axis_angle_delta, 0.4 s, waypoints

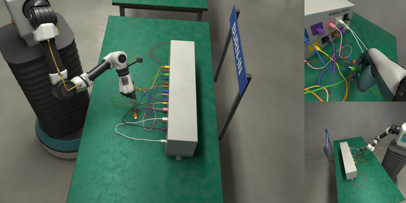R 294 -500 89, 25 -12 -96, -44 -90 0, 0, tips 17 35 106, 19 53 108, 7 46 62, -10 44 55, -22 43 50. Base. Camera -141 -1308 1344, 32 47 -82, 85 -53 3

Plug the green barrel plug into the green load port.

position: 0.1 -0.1 -0.1; thumb: 0.1 0.9 -0.5; index: 0.3 -1.4 -0.9; middle: 0.0 0.0 -0.1; ring: 0.0 0.0 -0.1; little: 0.0 0.0 0.0
base: 5.4 9.8 4.3
